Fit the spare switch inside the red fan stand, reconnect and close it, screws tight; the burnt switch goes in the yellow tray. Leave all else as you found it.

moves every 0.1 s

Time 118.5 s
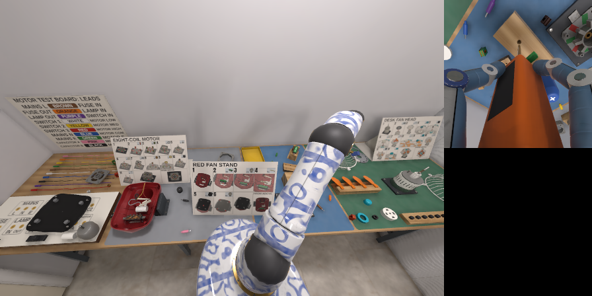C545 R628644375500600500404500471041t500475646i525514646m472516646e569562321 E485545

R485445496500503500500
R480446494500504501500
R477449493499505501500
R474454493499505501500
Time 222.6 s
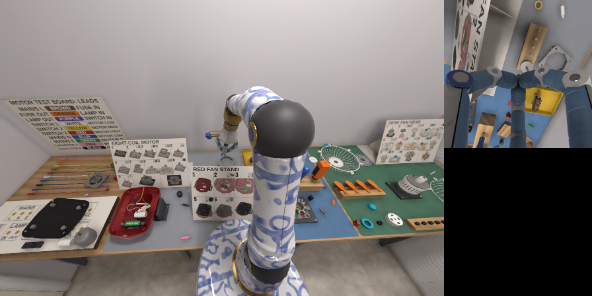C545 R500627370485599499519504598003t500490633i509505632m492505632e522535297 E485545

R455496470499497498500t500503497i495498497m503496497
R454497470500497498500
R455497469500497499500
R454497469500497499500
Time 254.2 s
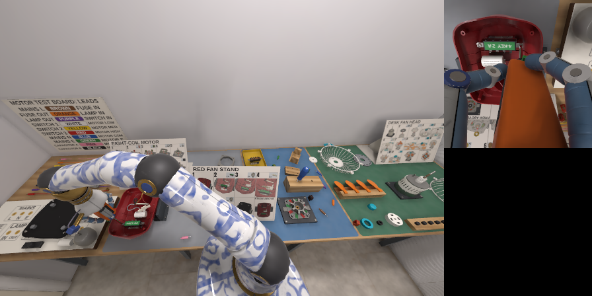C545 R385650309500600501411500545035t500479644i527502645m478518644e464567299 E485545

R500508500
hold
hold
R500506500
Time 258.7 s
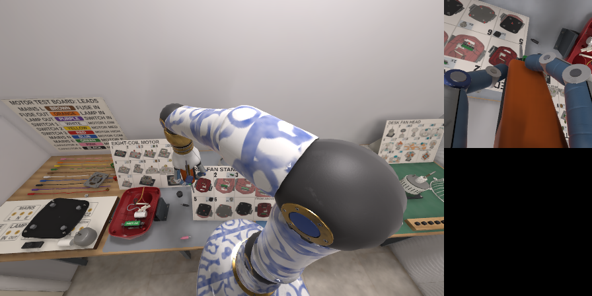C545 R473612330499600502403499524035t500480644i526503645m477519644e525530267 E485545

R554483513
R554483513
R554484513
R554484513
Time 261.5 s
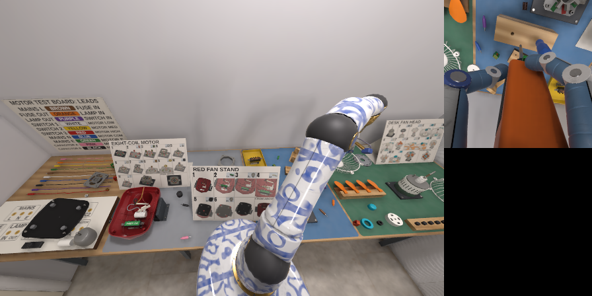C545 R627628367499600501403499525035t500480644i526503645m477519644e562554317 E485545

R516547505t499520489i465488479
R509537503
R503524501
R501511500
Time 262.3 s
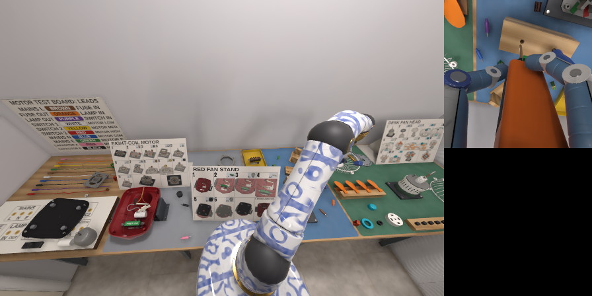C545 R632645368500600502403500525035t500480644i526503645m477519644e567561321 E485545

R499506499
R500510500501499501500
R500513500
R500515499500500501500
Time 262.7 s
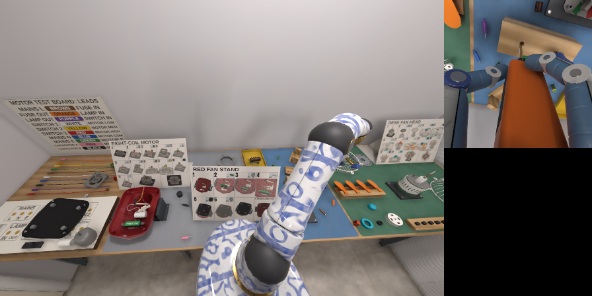C545 R632651368499600502403499524035t500480644i526503645m477519644e568562322 E485545

R499515500500500501500
R500514500
R500515500
R500518500
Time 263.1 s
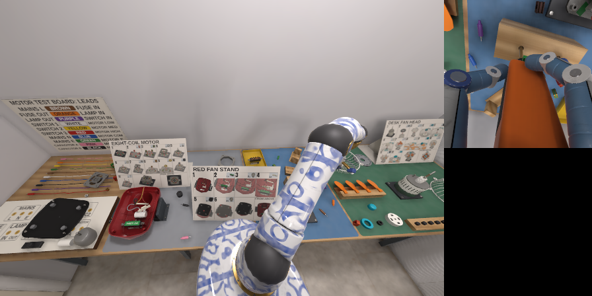C545 R632658368498600502403498524035t500480644i526503645m477519644e570564323 E485545

R500521500
R501520500
R501517500
R500511500
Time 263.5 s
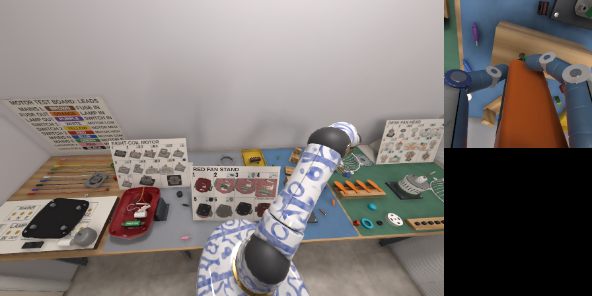C545 R632667368498600502403498524035t500480644i526503645m477519644e572568324 E485545

R500505499
hold
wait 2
R501500500t499510495i481493491m515492493
Rt500499500i499500500m501500500
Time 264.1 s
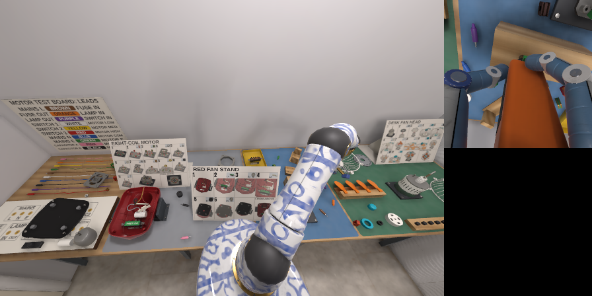C545 R632668368498600502403498524035t500480644i527503645m477519644e572568325 E485545

Ri501500500m499500500
Rt500498500m499500500
Rt500498500i500501500m499500500
Rt500497500i501501500m498501500
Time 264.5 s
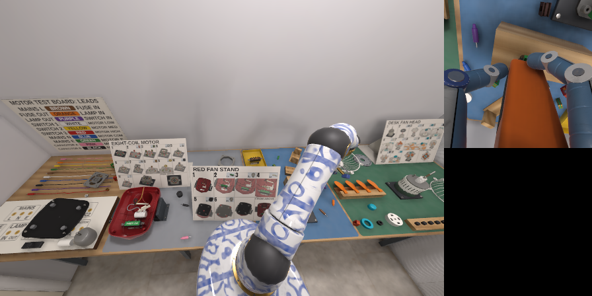C545 R632668368499600502403498524040t500477645i529504646m475521645e572568325 E485545

Rt500488501i507508500m490503500
Rt500485501i508515500m487503501
Rt500487502i505513501m489502502
Rt500493501i502509501m495500501
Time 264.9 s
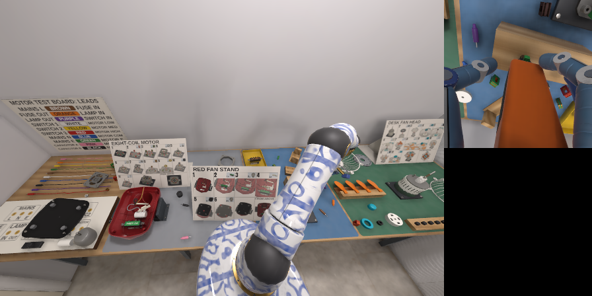C545 R632668368499600502403498524064t500463646i535517646m463523646e572568325 E485545

Rt500497501m500498501
Rt500498500i499502500m503497500
hold
hold
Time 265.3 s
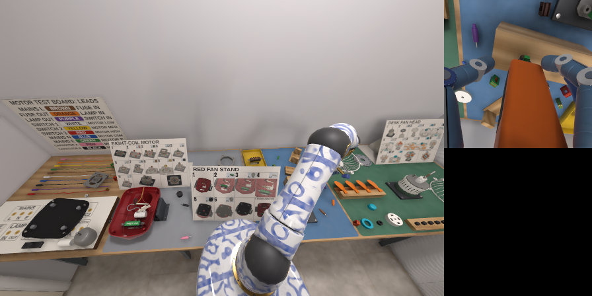C545 R632668368499600502403498524064t500460647i534520646m465521647e572568325 E485545

R499492500
R499483500
R500469500
R500457500
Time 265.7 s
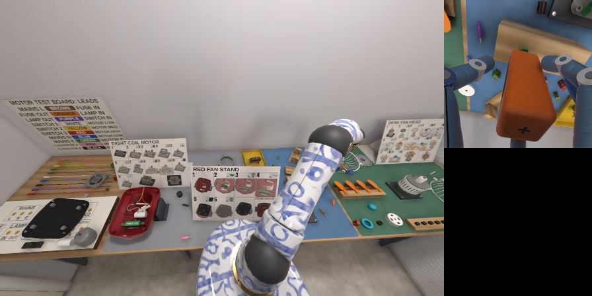C545 R632660368499600503403498524064t500460646i534520646m465520647e571565323 E485545

R499449499
R499447499e491486493
R500449499
R500453500
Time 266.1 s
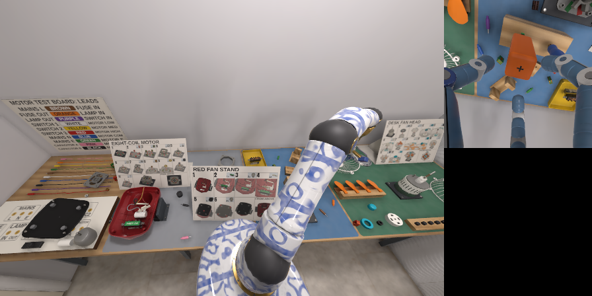C545 R632636368499600503403498524064t500460646i534520646m465520647e567559319 E485545

R500465499
R500478500
R500489501
hold
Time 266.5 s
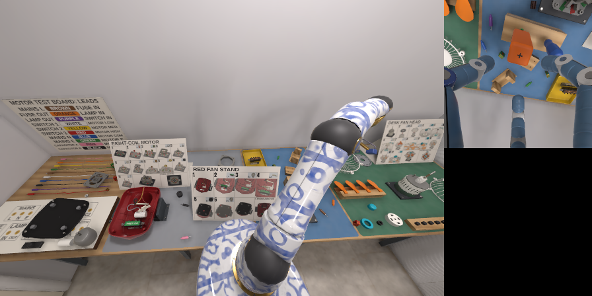C545 R632627368499600502403498524064t500460646i534520646m465520647e567557318 E485545

hold
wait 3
B500501500
B499505500
B498510500
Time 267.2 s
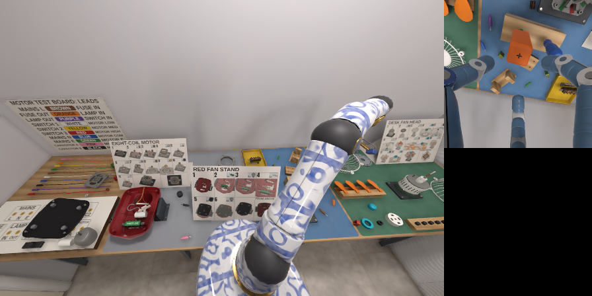C545 R632628368498600502403498524064t500460646i534520646m465520647e567557318 E485545

B498515500
B497520500
R499500500 B496525500
B495530500
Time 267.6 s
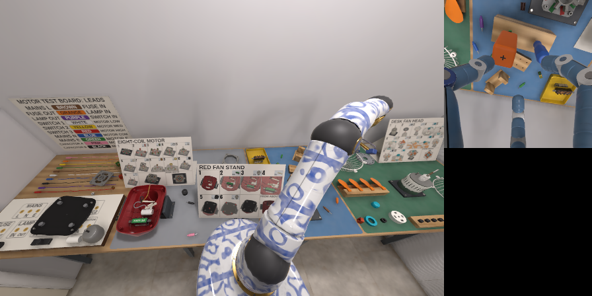C545 R632628368498600502403498524064t500460646i534520646m465520647e567557318 E485545

B494534500
B494539500
B493542500
B492546500
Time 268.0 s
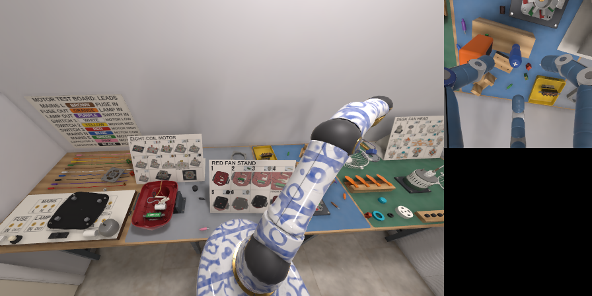C545 R632627368499600502403498524064t500460646i534520646m465520647e564557317 E485545

B492549500
B492551500
B491553500
B491555500
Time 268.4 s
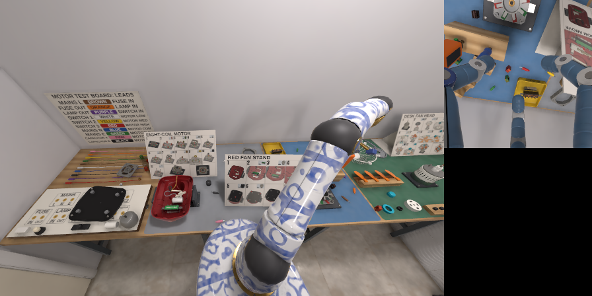C545 R632627368499600502403498524064t500460646i534520646m465520647e567557318 E485545

B491556500
B491557500
B491556500
B491556500
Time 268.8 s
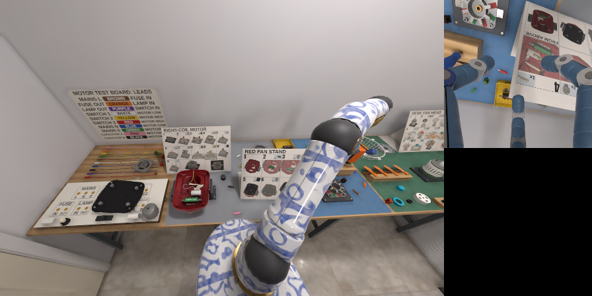C545 R632627368499600502403498524064t500460646i534520646m465520647e567557318 E485545

B491555500
B491554500
B492552500
B492550499
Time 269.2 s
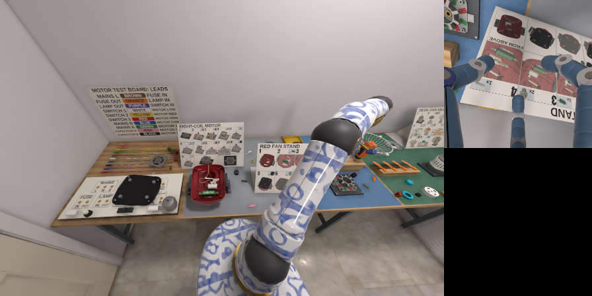C545 R632627368499600502403498524064t500460646i534520646m465520647e567557318 E485545

B492547499
B493544500
B494540500
B494536500
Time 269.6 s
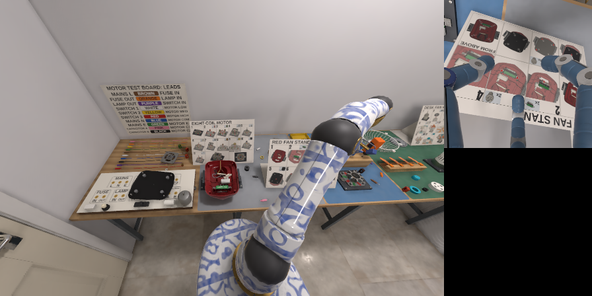C545 R632627368499600502403498524064t500460646i534520646m465520647e567557318 E485545

B495531500
B495527500
B496522500
B497517500
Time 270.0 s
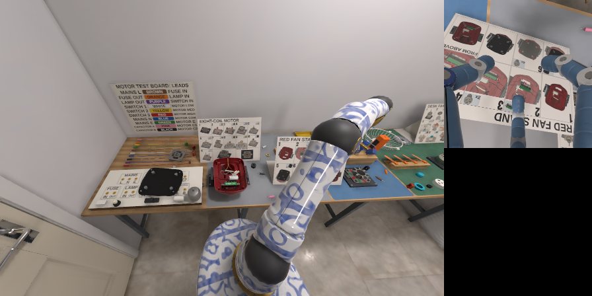C545 R632627368499600502403498524064t500460646i534520646m465520647e566557317 E485545

B498512500
B499507500
hold
hold
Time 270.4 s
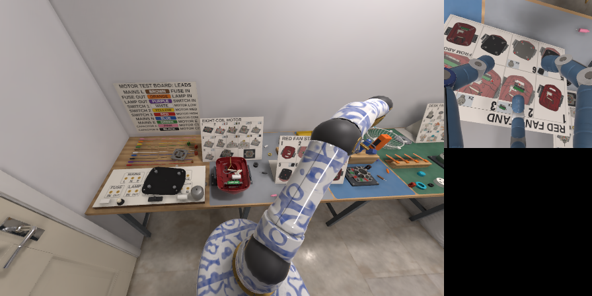C545 R632627368499600502403498524064t500460646i534520646m465520647e567557318 E485545

hold
hold
R492502501500502500500t500502500i498499500m502499500
R484506502500504500500t500508500i494496500m507496500
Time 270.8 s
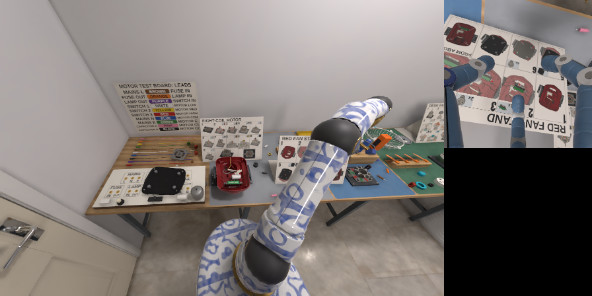C545 R631628368499600502403498525063t500460646i534520646m466520647e566557318 E485545

R470510504500507500500t500512500i490494500m510494500
R458515505500509500500t500512500i490494500m510494500
R450517506499511500500t500512500i490494500m510494500
R448518507499512500500t500503500i498499500m502498500
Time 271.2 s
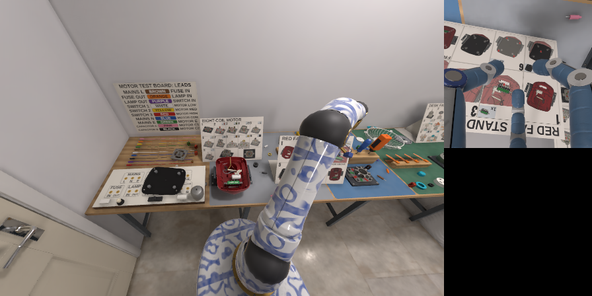C545 R614634370499600502407499537038t500474647i524514647m476514647e555550316 E485545

R448519507499512501500t500506498i493496497m508495497
R448518506499512501500t500502500i498499500m502499500
R448518507500512501500t500504500i497498500m504498500
R448518507500512500500t500502501i499499501m502499501
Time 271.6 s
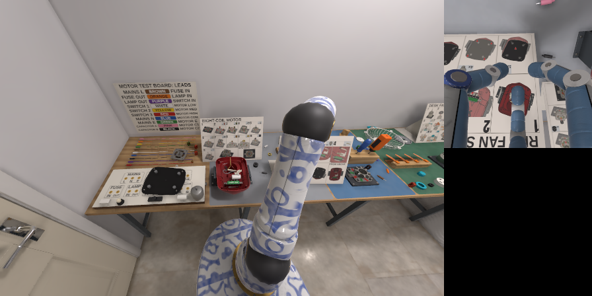C545 R592642373500600502416499553028t500478646i520511646m481511646e543545315 E485545

R448519507499512500500t500502499i498499499m503498499e474497502
R448518507499511501500t500509497i488494495m512493495e475499503
R448518507499511501500t500501500i499500500m501499500e477499503
R448518506499512501500t500506498i493496497m507496497e477500503
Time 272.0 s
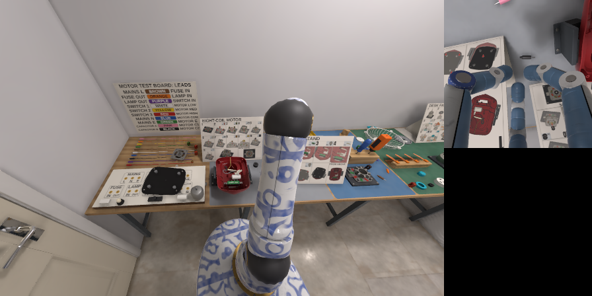C545 R569650376500600501426499568014t500485645i513508644m488507644e532544316 E485545

R447519506500512501500t500495502i504502503m495503503
R447519507500512500500
R448518507500512500500
R448518507500512501500
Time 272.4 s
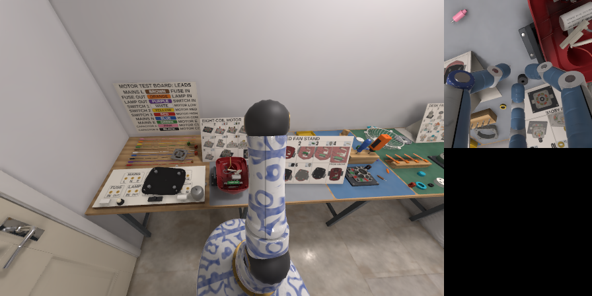C545 R546658379501600501440500580022t500480646i516509646m484509646e522545318 E485545

R450518507499511501500
R454516506499510501500
R465512504500508500500
R478507503501505500500
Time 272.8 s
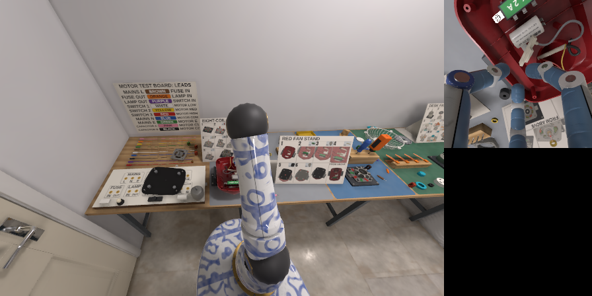C545 R527665381501600500453501588023t500480646i517510646m483510647e513549320 E485545

R490503501
R497501500
R500500500500500501500
hold
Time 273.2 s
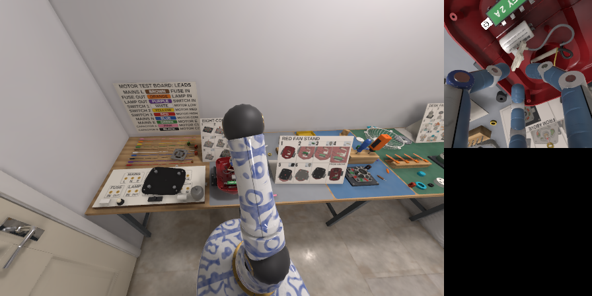C545 R524666381500600500454500589023t500480647i517510646m483510647e511549321 E485545

hold
R500501501497499500500
R499503502494497499500
R498507504490493499500
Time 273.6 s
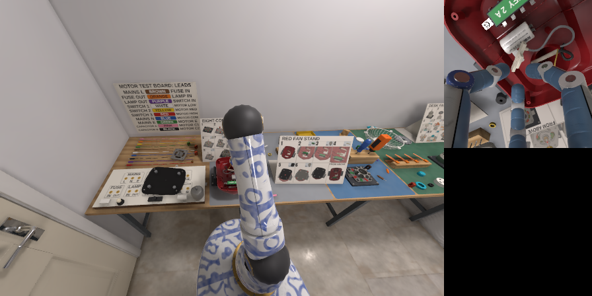C545 R524666382500600497453502588023t500480647i517510646m483510647e511551323 E485545

R497509505486491500500
R497511506485491500500
R498511505486491499500e494529524
R499511502490494499500
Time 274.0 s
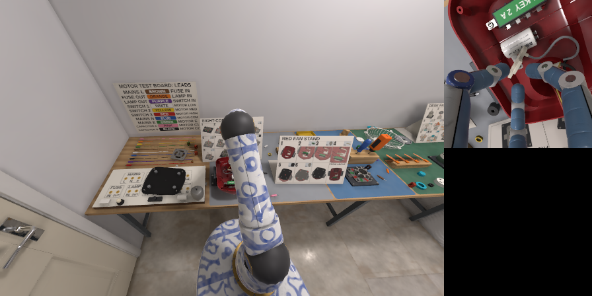C545 R523671383502597478443520580023t500480647i517510646m483510647e509562333 E485545

R499510500494497500500
R500509498498498500500
R500508498
R500506498
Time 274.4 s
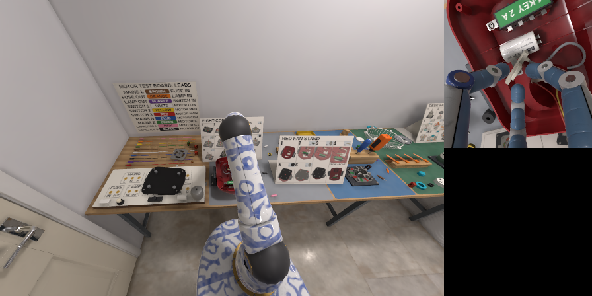C545 R523675383504595471439526575023t500480647i517510646m483510647e509566336 E485545

R500504499
hold
hold
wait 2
Rt500503500i498499500m503498500
